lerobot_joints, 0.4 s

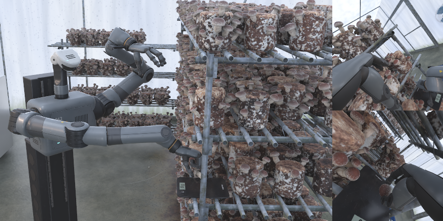R joints 92 1 -70 41 -123 43 -154, 652 280 945, 31 6 -95, 71 65 27, 10, tips 16 28 123, 25 65 125, 6 45 64, -14 43 56. L joints -24 114 93 128 92 -99 63, 378 256 1360, 43 15 -89, -87 -18 -45, 96, tips 17 13 122, 29 -106 123, 6 -107 124, -18 -107 121. Torso joints 583. Camera 1543 -809 1664, -67 68 -30, 71 71 2
{"right_j1.pos": 92.4, "right_j2.pos": 1.4, "right_j3.pos": -70.2, "right_j4.pos": 41.1, "right_j5.pos": -122.7, "right_j6.pos": 42.7, "right_j7.pos": -154.4, "right_grip.pos": 11, "right_thumb_x.pos": 15.9, "right_thumb_y.pos": 28.0, "right_thumb_z.pos": 123.0, "right_index_x.pos": 25.1, "right_index_y.pos": 64.5, "right_index_z.pos": 124.6, "right_middle_x.pos": 5.6, "right_middle_y.pos": 45.0, "right_middle_z.pos": 63.6, "right_ring_x.pos": -13.6, "right_ring_y.pos": 42.8, "right_ring_z.pos": 56.1, "left_j1.pos": -24.1, "left_j2.pos": 113.6, "left_j3.pos": 92.6, "left_j4.pos": 128.4, "left_j5.pos": 91.8, "left_j6.pos": -99.0, "left_j7.pos": 63.1, "left_grip.pos": 100, "left_thumb_x.pos": 16.8, "left_thumb_y.pos": 13.0, "left_thumb_z.pos": 121.8, "left_index_x.pos": 29.1, "left_index_y.pos": -106.2, "left_index_z.pos": 123.4, "left_middle_x.pos": 5.6, "left_middle_y.pos": -106.9, "left_middle_z.pos": 124.4, "left_ring_x.pos": -18.0, "left_ring_y.pos": -107.2, "left_ring_z.pos": 121.0, "t1.pos": 583.4}

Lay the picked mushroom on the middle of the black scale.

{"right_j1.pos": 93.0, "right_j2.pos": -4.7, "right_j3.pos": -70.7, "right_j4.pos": 31.8, "right_j5.pos": -121.9, "right_j6.pos": 40.0, "right_j7.pos": -163.5, "right_grip.pos": 0, "right_thumb_x.pos": 19.4, "right_thumb_y.pos": 39.4, "right_thumb_z.pos": 120.1, "right_index_x.pos": 24.1, "right_index_y.pos": 51.0, "right_index_z.pos": 120.6, "right_middle_x.pos": 5.6, "right_middle_y.pos": 45.0, "right_middle_z.pos": 63.5, "right_ring_x.pos": -13.4, "right_ring_y.pos": 42.4, "right_ring_z.pos": 56.3, "left_j1.pos": -24.1, "left_j2.pos": 113.6, "left_j3.pos": 92.6, "left_j4.pos": 128.4, "left_j5.pos": 91.8, "left_j6.pos": -99.0, "left_j7.pos": 63.1, "left_grip.pos": 100, "left_thumb_x.pos": 16.8, "left_thumb_y.pos": 12.6, "left_thumb_z.pos": 122.0, "left_index_x.pos": 29.5, "left_index_y.pos": -106.5, "left_index_z.pos": 123.3, "left_middle_x.pos": 5.6, "left_middle_y.pos": -106.5, "left_middle_z.pos": 124.9, "left_ring_x.pos": -18.0, "left_ring_y.pos": -107.0, "left_ring_z.pos": 121.0, "t1.pos": 583.4}
